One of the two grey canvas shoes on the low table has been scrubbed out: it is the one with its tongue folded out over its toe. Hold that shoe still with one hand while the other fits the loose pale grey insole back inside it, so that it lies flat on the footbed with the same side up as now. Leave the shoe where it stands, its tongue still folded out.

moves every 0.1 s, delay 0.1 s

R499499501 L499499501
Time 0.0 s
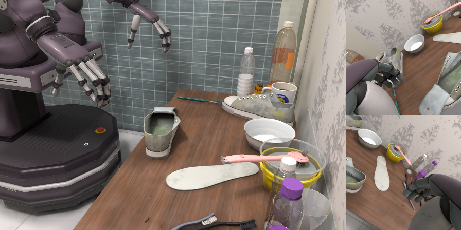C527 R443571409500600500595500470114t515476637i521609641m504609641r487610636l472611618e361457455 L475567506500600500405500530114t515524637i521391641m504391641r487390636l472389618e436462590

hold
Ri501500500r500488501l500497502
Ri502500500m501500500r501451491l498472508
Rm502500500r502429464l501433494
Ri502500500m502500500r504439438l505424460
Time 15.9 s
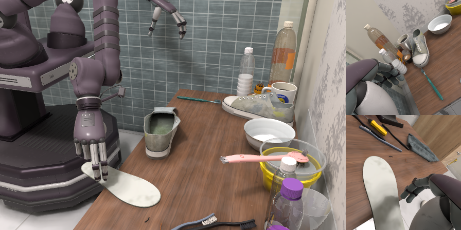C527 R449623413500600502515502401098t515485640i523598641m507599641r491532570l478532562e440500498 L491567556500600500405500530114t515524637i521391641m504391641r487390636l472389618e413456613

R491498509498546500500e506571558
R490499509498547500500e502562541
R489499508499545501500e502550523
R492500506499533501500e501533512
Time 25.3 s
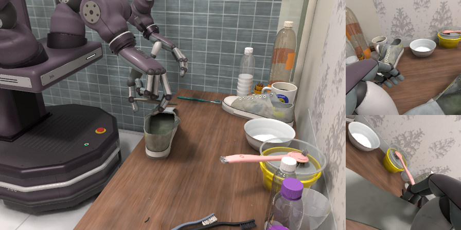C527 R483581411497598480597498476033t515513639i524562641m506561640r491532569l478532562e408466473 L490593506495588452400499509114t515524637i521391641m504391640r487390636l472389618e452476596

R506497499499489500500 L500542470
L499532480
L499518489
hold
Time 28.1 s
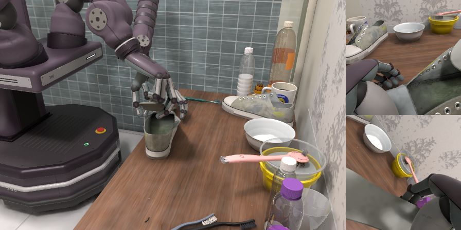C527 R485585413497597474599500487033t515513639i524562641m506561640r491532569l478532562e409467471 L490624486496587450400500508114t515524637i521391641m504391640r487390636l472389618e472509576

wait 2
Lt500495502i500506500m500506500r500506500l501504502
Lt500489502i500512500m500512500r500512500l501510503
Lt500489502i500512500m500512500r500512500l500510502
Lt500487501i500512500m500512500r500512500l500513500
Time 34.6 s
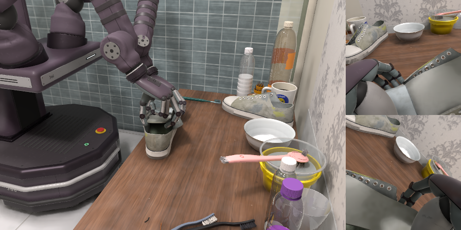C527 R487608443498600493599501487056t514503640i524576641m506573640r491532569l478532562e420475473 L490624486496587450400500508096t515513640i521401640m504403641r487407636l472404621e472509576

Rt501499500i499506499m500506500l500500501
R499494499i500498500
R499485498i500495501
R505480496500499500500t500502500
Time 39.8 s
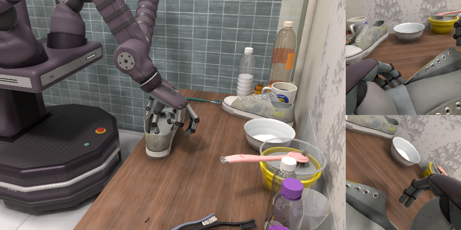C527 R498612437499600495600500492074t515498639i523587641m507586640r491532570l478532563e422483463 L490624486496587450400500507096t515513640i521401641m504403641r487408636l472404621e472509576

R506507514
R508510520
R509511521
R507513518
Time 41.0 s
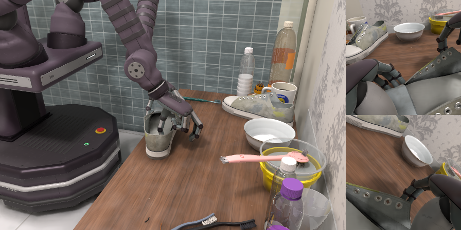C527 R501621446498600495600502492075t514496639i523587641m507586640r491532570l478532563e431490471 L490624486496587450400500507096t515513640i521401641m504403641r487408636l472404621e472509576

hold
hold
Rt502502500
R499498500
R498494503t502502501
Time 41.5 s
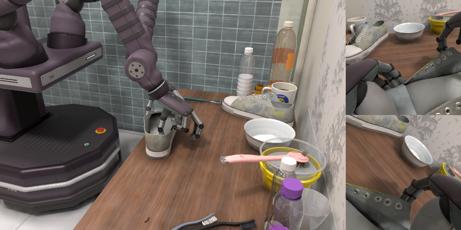C527 R502621446498600495600502493076t515496639i523587641m507587640r491532570l478532563e431490471 L490624486496587450400500507096t515513640i521401641m504403641r487408636l472404621e472509576

R498489507501500498500
R500488519504500497500t500500501
R502490531508500497500t499499499
R505494541511500498500
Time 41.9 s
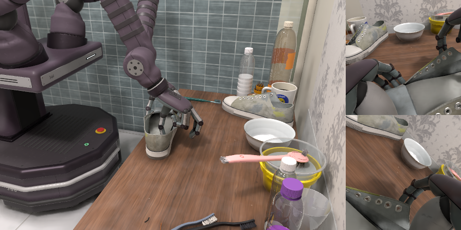C527 R502619448499600496600500493074t517498640i523587641m507587640r491532570l478532563e429488471 L490624486496587450400500507096t515513640i521401641m504403641r487408636l472404621e472509576

R506495545512500499500
R507498544512500499500t499499500
R507500541511500499500
R507506533510500499500
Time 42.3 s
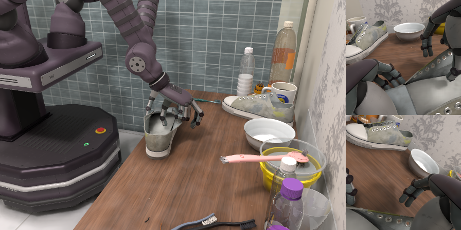C527 R504618461501600507600499493075t516497639i523587641m507587640r491532570l478532563e428486470 L490624486496587450400500507096t515513640i521401641m504403641r487408636l472404621e472509576

R505512526
R503519517505500500500
R501523510
R501519505
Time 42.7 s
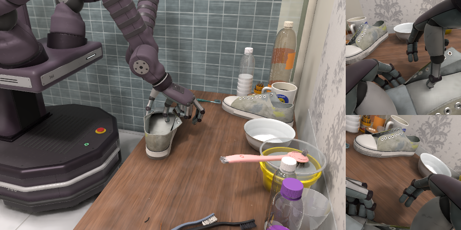C527 R505621471502599516600500492076t515497639i523587641m507587640r491532570l478532563e430489468 L490624486496587450400500507096t515513640i521401641m504403641r487408636l472404621e472509576

R498519504t501502500
Rt502504500
Rt503505500
Rt503506501
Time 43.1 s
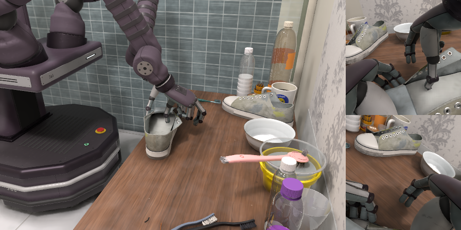C527 R507621471499599517600502492079t513493639i523587641m507587640r491532570l478532563e431491468 L490624486496587450400500507096t515513640i521401641m504403641r487408636l472404621e472509576

Rt503506501
R496516503t503507501
R495510502t504508501
R494502500
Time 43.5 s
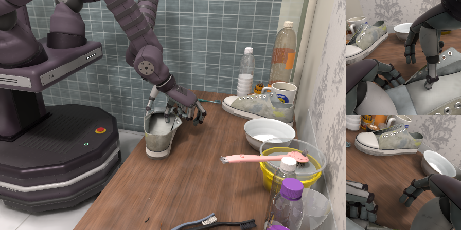C527 R507622471497599517600504493079t513493639i523587641m507587640r491532570l478532563e431491468 L490624486496587450400500507096t515513640i521401641m504403641r487408636l472404621e472509576

R494494498t504508501
R494487494499500495500t504507500
R495485481496500496500t504506500
R493487466493500497500t500499500
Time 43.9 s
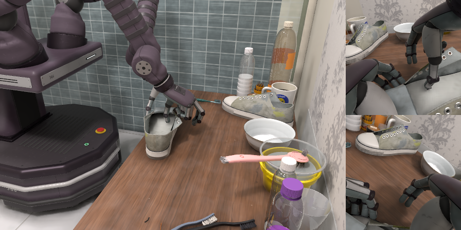C527 R505621471499599517600502493072t516500640i523587641m507587640r491532570l478532563e429490467 L490624486496587450400500507096t515513640i521401641m504403641r487408636l472404621e472509576

R493491455490500499500t498495500
R491495450489500500500
R492497450489500500500
R493498453490500500500
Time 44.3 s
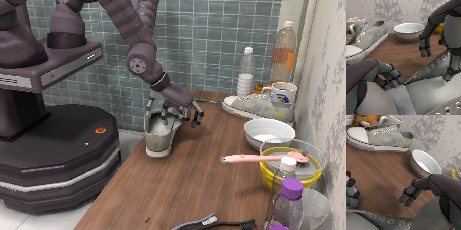C527 R503618459501600508600500493074t516498640i523587641m507587640r491532570l478532563e427487466 L490624486496587450400500507096t515513640i521401641m504403641r487408636l472404621e472509576

R495500457491500500500
R496502460492500501500
R497506468
R498510476496500500500
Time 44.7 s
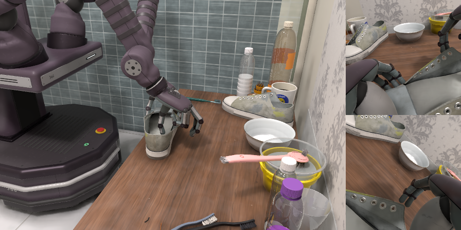C527 R502617444501600499600499493075t516497640i523587641m507587640r491532570l478532563e426487464 L490624486496587450400500507096t515513640i521401641m504403641r487408636l472404621e472509576

R497511487
R497511495
R495509500
R493507503
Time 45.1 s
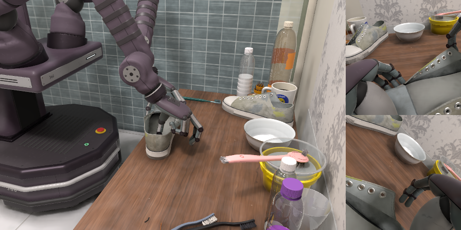C527 R501621438500600495600499493075t516497640i523587641m507587640r491532570l478532563e427490462 L490624486496587450400500507096t515513640i521401641m504403641r487408636l472404621e472509576

R491508505t499499500
R490510506
R490512506
R491515506t502495500
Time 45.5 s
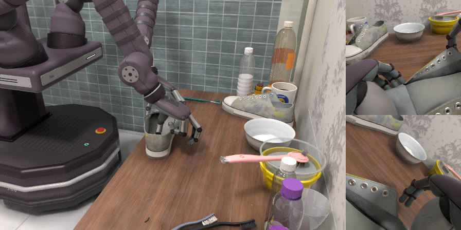C527 R500621439500600495600499493072t513500639i523587641m507587640r491532570l478532563e428490463 L490624486496587450400500507096t515513640i521401641m504403641r487408636l472404621e472509576

Rt504494500
R492515504t505492500
R492515503t507491501
Rt508490501
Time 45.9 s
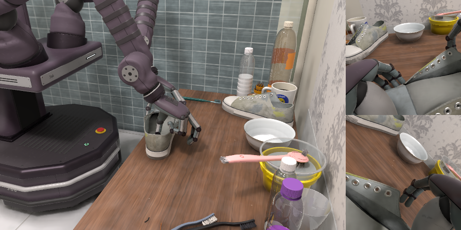C527 R499621440500600495600500493070t510502639i523587641m507587640r491532570l478532563e428489464 L490624486496587450400500507096t515513640i521401641m504403641r487408636l472404621e472509576

R492515503500501499500t509489501
Rt511488500
hold
Rt512487500
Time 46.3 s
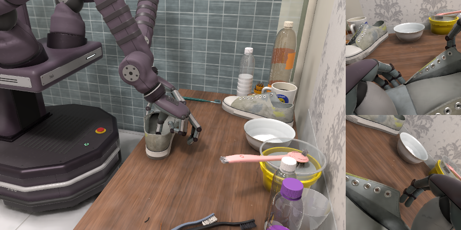C527 R500621440499600494600501493071t510501639i523587641m507587640r491532570l478532563e428490465 L490624486496587450400500507096t515513640i521401641m504403641r487408636l472404621e472509576

Rt513486500 Lt501490501i499507500r500500501
R493510501t514487499 Lt501492501i499506500m500502499
R496503499t514488499 Lt501494501i499505500
R500496498 Lt501495501i500504500
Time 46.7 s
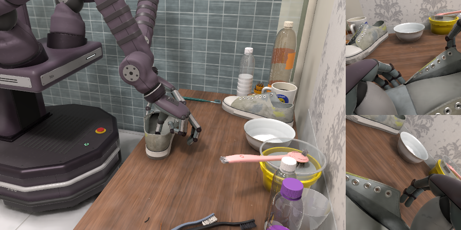C527 R499621439498600494600501493077t514495640i523587641m507587640r491532570l478532563e429490465 L490624486496587450400500507096t515513639i521401641m504403641r487407637l472404621e472509576

R505487496t507498500 Lt500496501i500504500m500502500r500500499
R505485497t502502500 Li500503500
Rt493507501 Lt500496501
R501494499t490509501 Lt501496501m500501500
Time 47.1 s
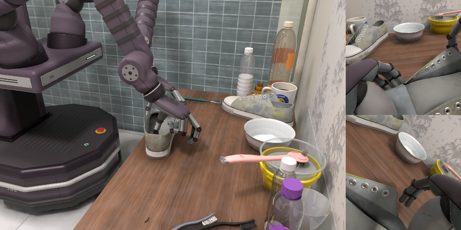C527 R500620438500600495600500493085t525487639i523587641m507587640r491532570l478532563e427489464 L490624486496587450400500508097t515514639i521401640m504402640r487407636l472404621e472509576

hold
Rt496504500 Lt501497501
hold
hold
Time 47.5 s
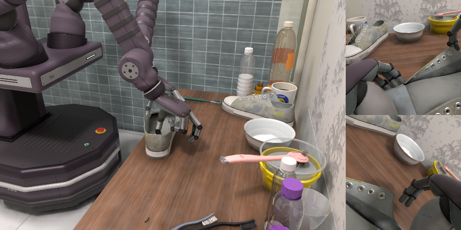C527 R500618438500600495600499492076t516497640i523587641m507587640r491532570l478532563e427488464 L490624486496587450400500508098t515514640i521401640m504402640r487407636l472404621e472509576

hold
R498511501
R497520500
R496519500
R497509500
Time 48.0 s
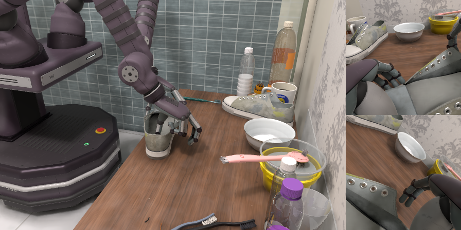C527 R500621438500600495600499492077t515495640i523587641m507587640r491532570l478532563e428489463 L490624486496587450400500508098t515514640i521401640m504402640r487407636l472404621e472509576

R496504500
R496501500
R497510500
R497519500t499500500
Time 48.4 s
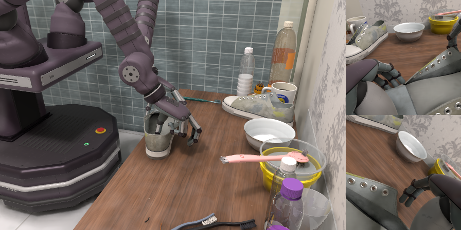C527 R500621438499600495600501492075t515497640i523587641m507587640r491532570l478532563e428490463 L490624486496587450400500508098t515514640i521401640m504402640r487407636l472404621e472509576

R497521500
R496521500
R495521500
Rt500503500
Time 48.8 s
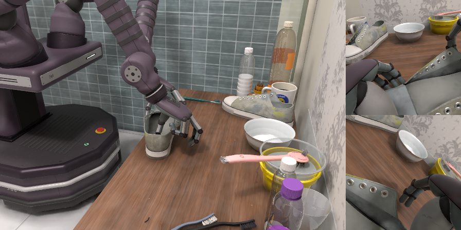C527 R500621438497600495600502492077t515495639i523587641m507587640r491532570l478532563e429491464 L490624486496587450400500508098t515514640i521401640m504402640r487407636l472404621e472509576

hold
Rt500504501
Rt500504501 Lt500498500i500502500m500501500
Rt500505501 Lt500499500i500501500
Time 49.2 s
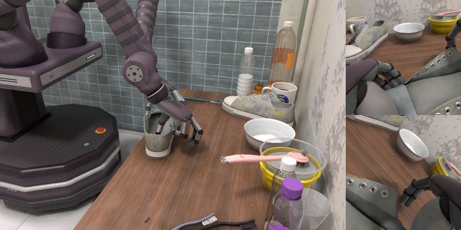C527 R501622438496600495600504492078t515495639i523587641m507587640r491532570l478532563e429491464 L490624486496587450400500508098t515514640i521401640m504402640r487407636l472404621e472509576

Lt500501500i500499500m500499500r500499500l500499500
Rt500506501 Lt500503500i500497500m500496500r500496500l500496500
Lt500504500i500495500m500494500r500494500l500497501
Rt500507501 Ll500497500
Lt500502500i500498500m500498500r500492500l500495501
Rt500508501 Lr500494500l500495500
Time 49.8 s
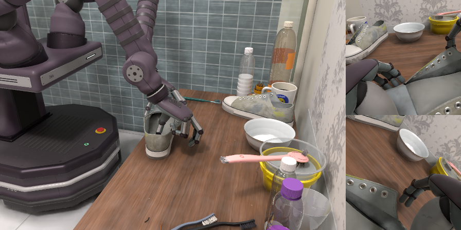C527 R501622438496600495600504492078t515494639i523587641m507587640r491532570l478532563e429491464 L490624486496587450400500508108t515519639i521396640m504397640r487402636l472401621e472509576

Li500501500l500498500
Ll500498499
Rt501509501
hold
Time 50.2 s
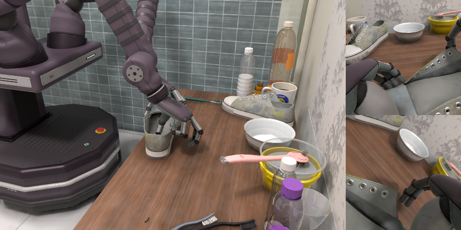C527 R500622438496600495600504492077t515495639i523587641m507587640r491532570l478532563e429491464 L490624486496587450400500508108t515519639i521396640m504396640r487396636l473399623e472509576

hold
Rt501509501
Rt501510501
L500500499
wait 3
R494508501
R495497504
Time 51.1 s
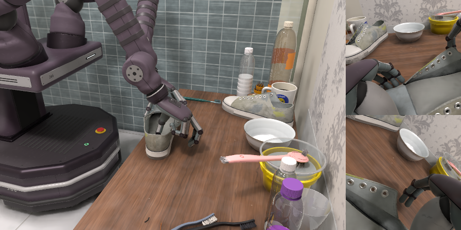C527 R500622438496600495600504492077t515496639i523587641m507587640r491532570l478532563e429491464 L490624486496587450400500508108t515519639i521396640m504396640r487396636l472395621e472509576

R497491515502499494500
R500486527504500494500t501506501
R504486542507500495500
R505489552509500497500t500496500
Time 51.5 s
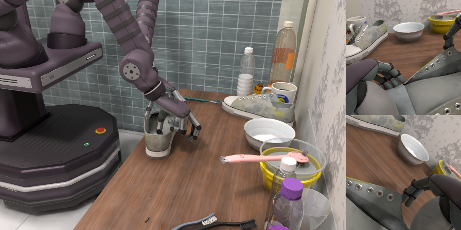C527 R500619443499600497600501493068t515504640i523587641m507587640r491532570l478532563e427489464 L490624485496587450400500508108t515519639i521396640m504396640r487396636l472395621e472509576

R506494557510500498500t500493499
R506497559510500499500
R506499556510500499500
R507502553509500499500
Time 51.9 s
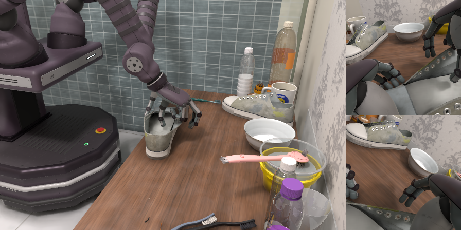C527 R502617461501600508600499492074t515498640i523587641m507587640r491532570l478532563e427486468 L490624486496587450400500508108t515519639i521396640m504396640r487396636l472395621e472509576

R506507545508500499500t500499500
R505512537506500500500
R503519526504500500500
R502520516
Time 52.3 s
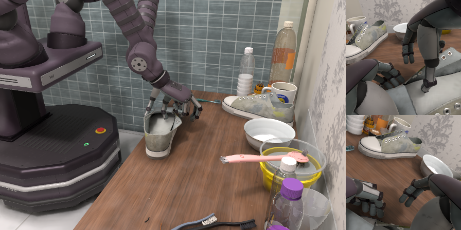C527 R504620475502599516600500492075t515497639i523587641m507587640r491532570l478532563e429487471 L490624486496587450400500508108t515519639i521396640m504396640r487396636l472395621e472509576

R501507507
R499498503
R499505502
R499514501t502501500
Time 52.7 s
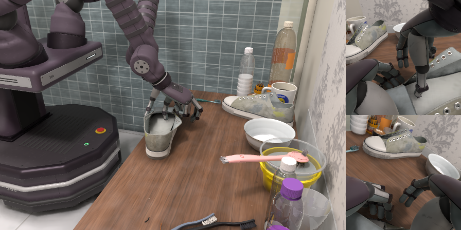C527 R504622478501599517600501493076t514496639i523587641m507587640r491532570l478532563e431489473 L490624486496587450400500508108t515519639i521396640m504396640r487396636l472395621e472509576

R499517500
hold
hold
Rt499504500
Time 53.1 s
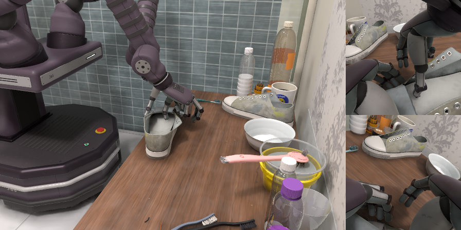C527 R505622477500599517600502492078t516494639i523587641m507587640r491532570l478532563e432490473 L490624486496587450400500508108t515519639i521396640m504396640r487396636l472395621e472509576

hold
Rt499505501
Rt498505501 Lt500495500i500508500m500506500r500506500l500503500
Lt500488500i500514500m500512500r500512500l500511500
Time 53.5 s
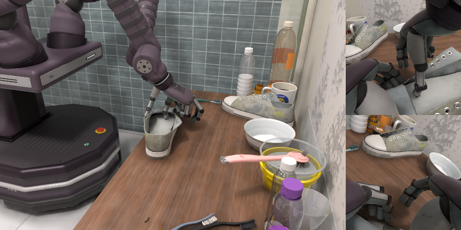C527 R505622477498599517600503493078t516494639i523587641m507587640r491532570l478532563e432490473 L490624486496587450400500508108t515519639i521396640m504396640r487396636l472395621e472509576

Rt498506501 Lt500488500i500514500m500512500r500512500
Rt499507500 Lt500498500i500500501m500507500r500512500
Lt500495502i499505501m500501500r500502500
Rt499508500 Lt500489502i499508501m500502500
